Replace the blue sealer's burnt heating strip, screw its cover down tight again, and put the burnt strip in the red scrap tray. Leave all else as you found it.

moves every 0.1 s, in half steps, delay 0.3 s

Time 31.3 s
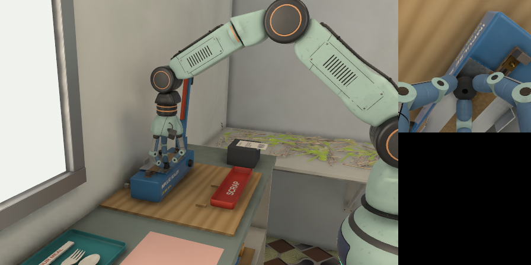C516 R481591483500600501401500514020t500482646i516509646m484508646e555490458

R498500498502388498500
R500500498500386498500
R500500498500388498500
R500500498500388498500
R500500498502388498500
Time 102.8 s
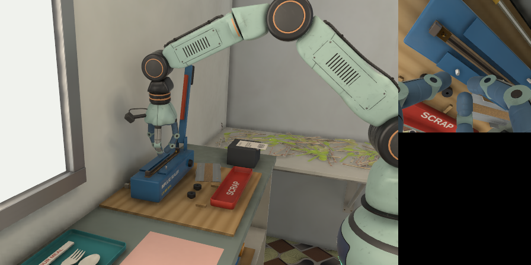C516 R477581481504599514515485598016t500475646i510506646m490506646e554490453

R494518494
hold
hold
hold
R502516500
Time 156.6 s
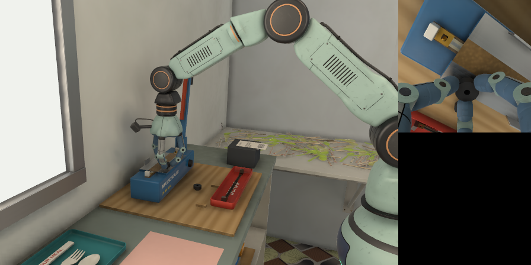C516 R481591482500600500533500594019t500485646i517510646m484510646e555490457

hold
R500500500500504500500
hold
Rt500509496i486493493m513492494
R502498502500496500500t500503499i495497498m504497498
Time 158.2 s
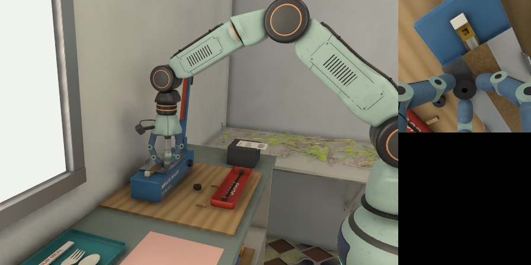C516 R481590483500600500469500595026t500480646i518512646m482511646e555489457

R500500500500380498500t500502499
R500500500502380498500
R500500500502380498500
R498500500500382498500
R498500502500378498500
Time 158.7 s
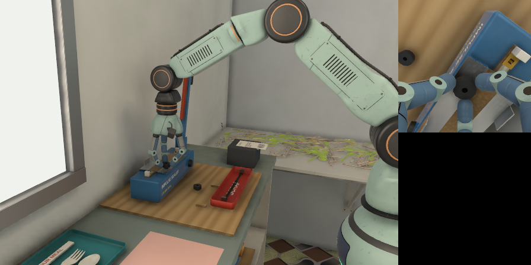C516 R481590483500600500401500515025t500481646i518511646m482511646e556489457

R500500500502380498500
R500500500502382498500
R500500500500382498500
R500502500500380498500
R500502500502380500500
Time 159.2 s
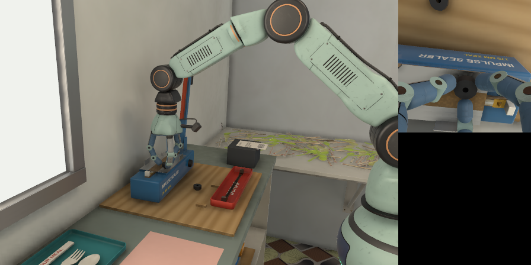C516 R481590483500600501444500417025t500481646i519511646m482511646e556489457

R500500498502380500500
R500498498502388498500
R500500498500430498500t500501500
R500502500500472500500
R500500500
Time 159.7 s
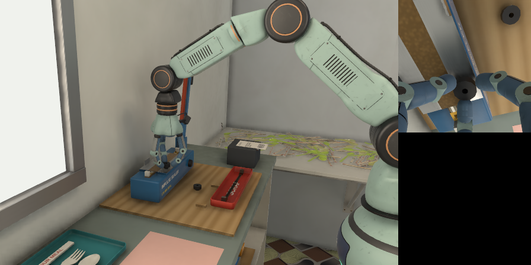C516 R481590483499600501548501412025t500481646i519511646m482511646e556489457

hold
R500500500500502500500t500499500i497498500m503497500
R500500500500506500500
R500500500500516500500m499500500
R500500500500554500500i501500500m501500499
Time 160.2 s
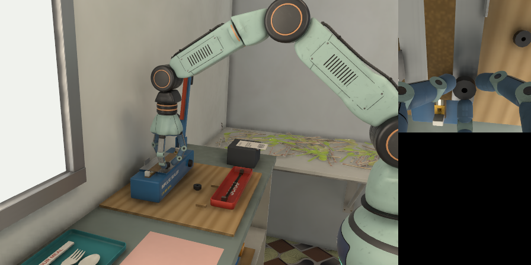C516 R481590483499600501573501432025t500481646i518511646m482511646e556489457

R498502500498594500500t500505498i494497497m507496496
R498502500498616502500t500510496i488493494m514492493
R500500500500620502500t500513494i483491491m517489491
R500500500500620502500i483491491
R500500500498622502500
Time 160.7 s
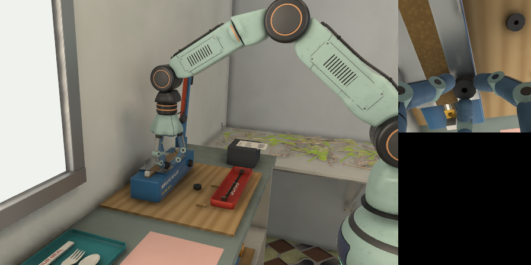C516 R481590483500600500542501409023t500480646i517509646m484510646e555490457

R500500500498620502500
R500502500498620502500
R500502500498618502500
R500502500498622502500t500510496i486494493m513492493
R500502500498618502500
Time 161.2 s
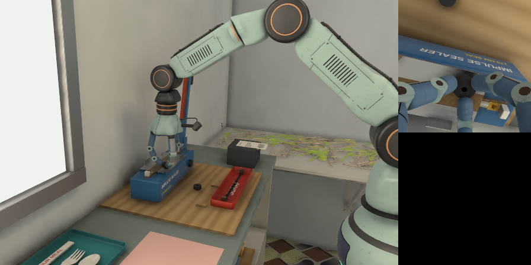C516 R481590483499600501437500423019t500482645i516508645m486509645e556489457

R500502500498618502500
R500500500498618500500
R500500500498622500500
R500502500500618502500
R500502500500618502500t500505498i492497497m507495497
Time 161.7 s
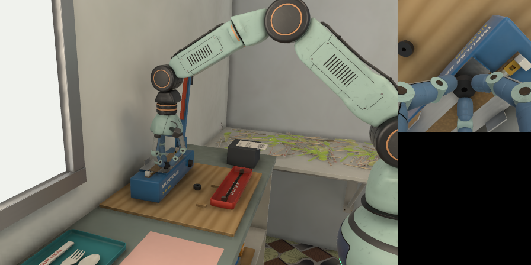C516 R481590483499600500402499521019t500482645i515508645m485509645e556489457

R500500500498618502500
R500502500498620502500
R500502500500620502500
R500500500500618502500t500506497i490495495m510494495
R500500500500620502500t500507496i489494494m511493494
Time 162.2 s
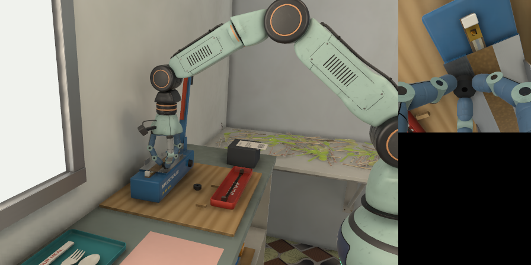C516 R481590483500600500477500597020t500482646i516509646m485509646e555490458

R500502500500612502500
R500502500500570502500t500508497i488494494m512492494
hold
R498500500500504500500i488495494m511493494
hold
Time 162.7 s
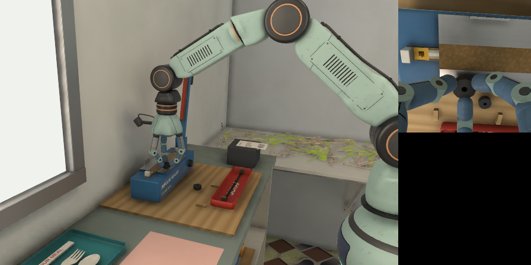C516 R481590483500600501576500565019t500482645i516508646m485509646e556489457

Rt500507497i489496495m510493495
R500502500t500504498i494498497m506496497
R500502500500496500500t500501499i498499499m502499499
R500502500500484500500t500499500i501500500m499500500
R500502500500446498500t500498500i502501500m498501500
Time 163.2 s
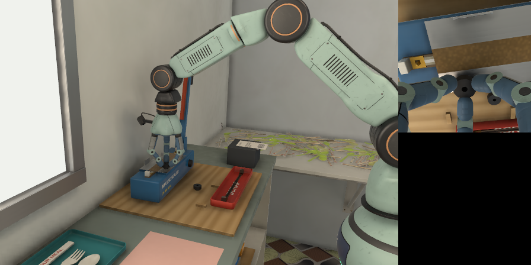C516 R481590483499600501582500557019t500482646i515509646m485509646e556489457

R500502500500404498500
R500502500500386498500
R500500500502382498500
R500500500502380500500
R500500500500378498500
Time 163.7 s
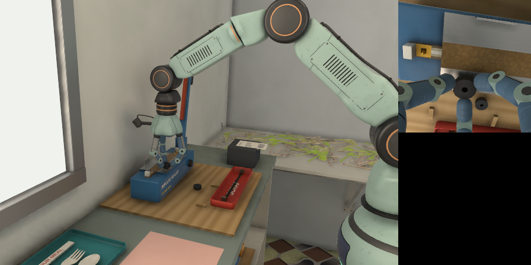C516 R481590483500600500554500584024t500480646i518510646m482510646e555490457

R500500502500382498500
R500500500500382498500
R500500500502382498500
R500500500502378498500m499501500
R500500500500378498500
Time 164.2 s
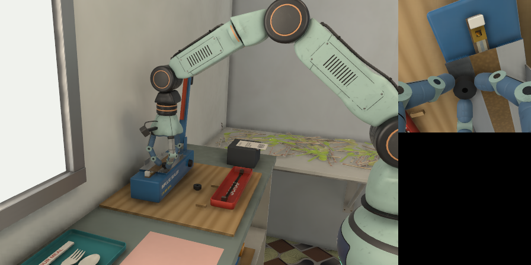C516 R481591483500600500449499586025t500479646i518510646m482510646e555490458

R500500500500380498500t500499500
R500500500502380498500i501501500m499500500
R500500500502382498500
R500500500502380498500t500499501i501501501
R500500500500382498500t500499501
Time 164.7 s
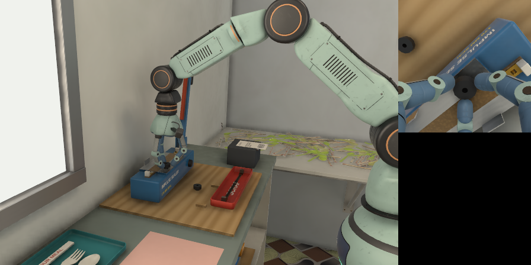C516 R481590483500600500400500492026t500479646i518510646m482511646e555489458

R500500500500382498500
R500500500502382498500m499500500
R500500500502380498500
R500500500500380498500
R500500500500380498500
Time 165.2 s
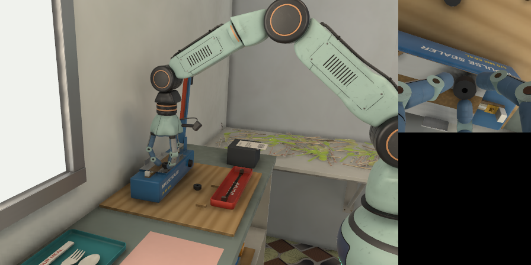C516 R481590483500600500462500408028t500478647i520511647m481511646e555490458

R500500500502386500500
R500500500502428500500
hold
R500500500
hold
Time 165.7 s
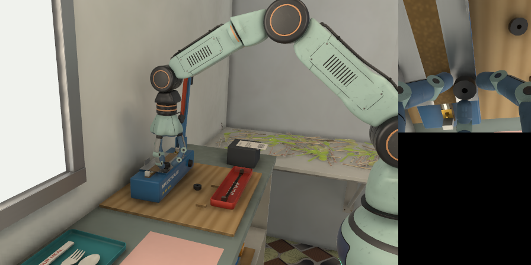C516 R481591483499600500565501424029t500478647i520511647m480511646e556489457

Rt500505500i495497500m504498500
R500500500500504500500
R500500500500514500500t500505500i495497500
R500500500498554500500t500501499i499499499m501500500
R500500500498596502500t500506497i492496496m506496497
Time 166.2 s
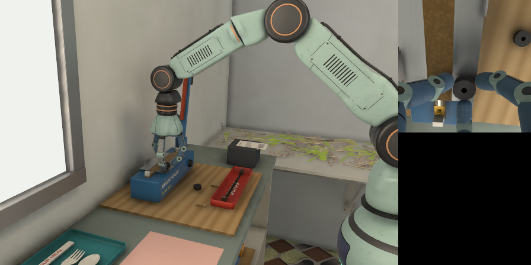C516 R481590483499600501573501431025t500480647i518510647m482510646e556489457

R500500500500616502500t500511495i485493492m513492493
R500500500500618502500t500514493i481491489m517489490
R500500500498618502500
R500500500498620502500t500513494
R500498500498618502500i482491490
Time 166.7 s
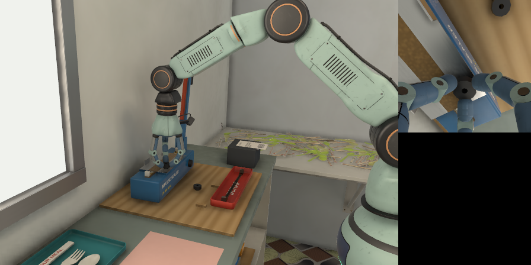C516 R481590483499600501510501400020t500482646i516508646m484510646e556489457

R500498500498622502500m515489491
R500500500498620502500
R500500500498620502500
R500500500498620502500
R500498500500618500500
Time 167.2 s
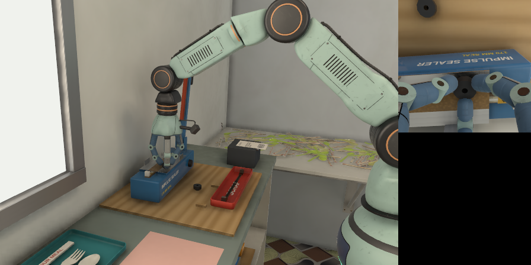C516 R481590483499600500415500447019t500483646i515508646m484510646e556489457

R500498502500620500500
R500500502498622502500
R500500502498620504500
R502500502500620502500
R502498500500620502500
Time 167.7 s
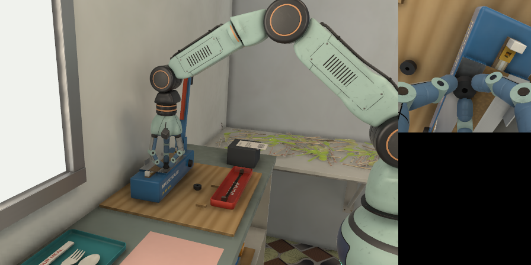C516 R481590483500600501415500553019t500483646i515508646m484509646e555490457

R502498500498618502500
R502500500498622502500
R502500500500620502500i481492490m515489491
R502500500500620502500
R502500500498612502500
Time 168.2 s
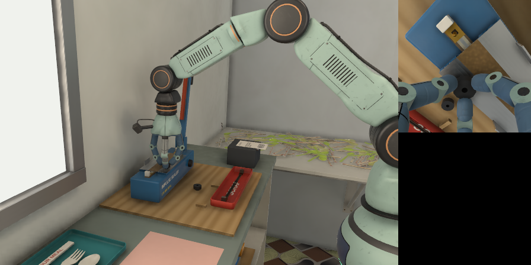C516 R481590483500600500510500600019t500482646i515508646m485509646e556489457

R502500500498568500500
R502500500500526500500
hold
hold
R500500500500496500500t500510495i486494493m512492493
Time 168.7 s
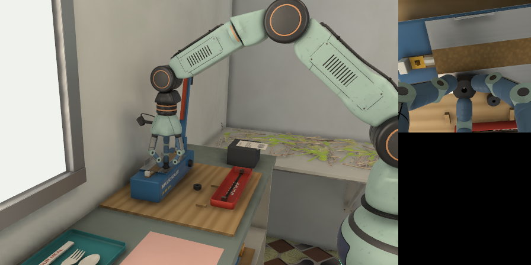C516 R481591483500600500582500557019t500482646i515508646m484509646e555490458

R500500500500484500500t500503499i495498498m504497498
R500500500500444498500t500499500i501500500m499500500
R500500498502404498500t500497500i503501500m498502500
R500500498502384498500
R500500500502382498500
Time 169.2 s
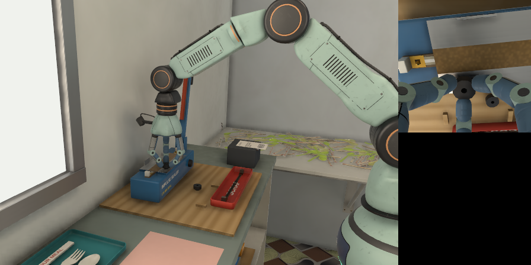C516 R481591483499600500577500564021t500481646i515509646m483508646e555489458

R500500500500380498500t500499500
R500500500500380498500i502501500
R500500500500380498500t500499500
R500500500502382498500
R500500500502380498500t500499500m499501500
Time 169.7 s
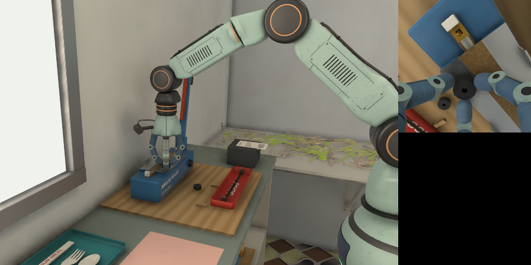C516 R481591483500600500480499598026t500479646i518510646m481510646e555490457

R500500500500380498500
R500500500500380498500m499501501
R500500502502382498500
R500500500502380498500
R500500500500378498500
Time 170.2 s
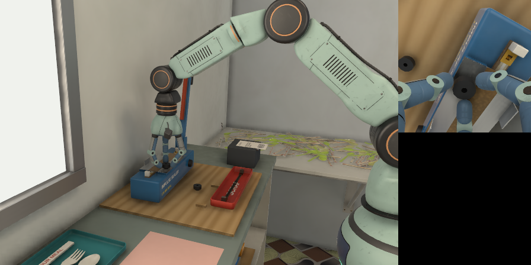C516 R481591483500600500403500526029t500478646i519511646m481511646e555490457

R500500500500380498500
R500500500502380498500
R500500500502382498500
R500500500502382498500
R500500500500382498500
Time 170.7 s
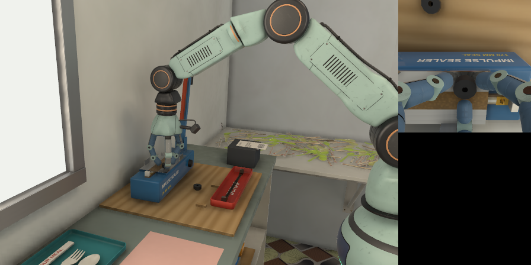C516 R481591483500600500435500424029t500477646i519511646m480512647e555490458

R500500500500380498500
R500500500502382498500
R500500500502390500500
R500500500500432500500
R500500500500476500500
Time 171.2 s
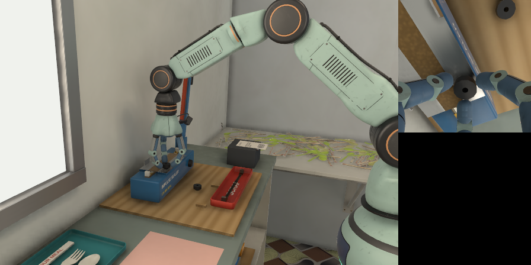C516 R481591483500600500539500408029t500477646i519511646m480512647e555490458

hold
R500500500500500500500
hold
Rt500504500i496498500m505497500
R500500500500504500500
R500500500500516500500t500504500i496498500m505497500
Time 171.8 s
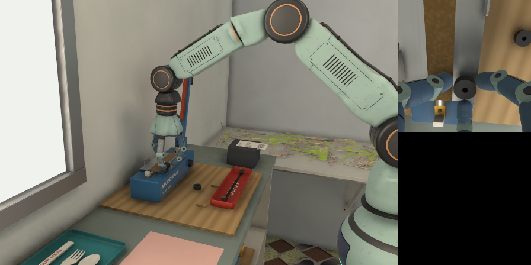C516 R481591483499600500573501432029t500477646i519511646m480512647e555490458

R500500500500554500500t500504500i499500500m501500499
R500500500500594502500t500502499i496498498m505497497
R500500500498616502500t500507497i489494495m511492494
R500500500498620502500t500512494i482491490m517488490
R500500500498618502500t500513494i481491490m518488490
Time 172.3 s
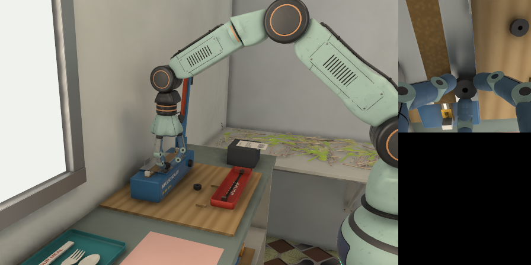C516 R481591483500600501551501414023t500481647i518510647m483511647e555490458

R500500500500620502500t500513494
R500500500498622502500
R500500500498618502500
R500500500498618502500
R500500500498618500500
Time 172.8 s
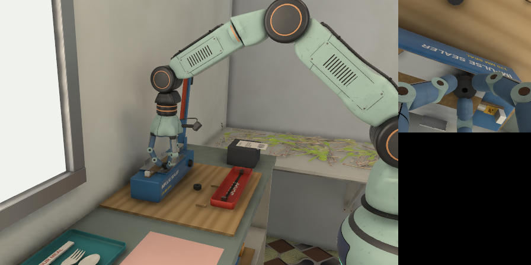C516 R481591483499600501445500416019t500482646i516508646m485509646e555489457

R500498500498620502500
R500500500500618502500
R500500500500622502500
R500500500498622502500
R500500500498620502500
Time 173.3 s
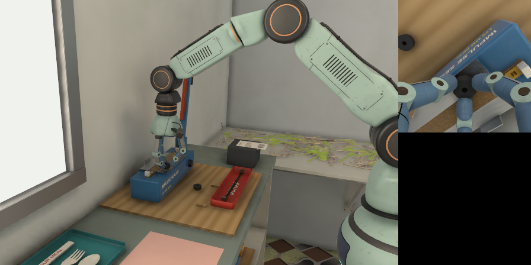C516 R481591483499600501401499510019t500482646i516508646m485509646e555490458

R500500500498620502500
R500500500500618502500
R500498500500620502500
R500498500498618502500
R500500500498618502500
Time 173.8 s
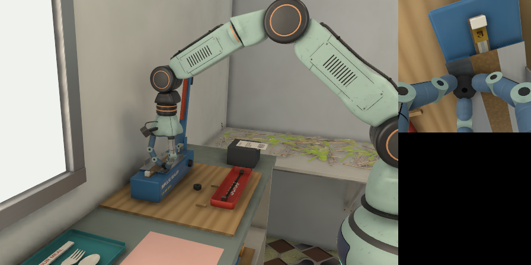C516 R481591483500600500466500594019t500482646i516508646m485509646e555490458

R500500500500622502500
R500500500500612502500
R500500500500572502500
hold
R500500500500504500500
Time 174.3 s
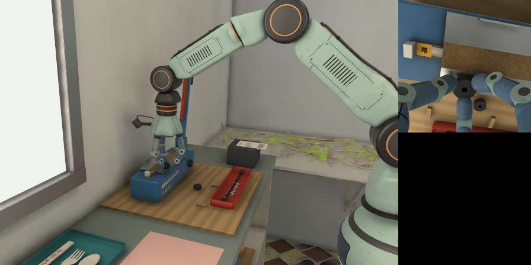C516 R481591483500600500569500573019t500482646i516508646m485509646e555490458

hold
Rt500510495i487494493m513492493
R500500500500496500500t500503498i495498498m505497498
R500500500500484500500t500499500i501500500m499500500
R500500500500444498500t500497500i503501500m497502500
R500500500502404498500t500497500i503501500
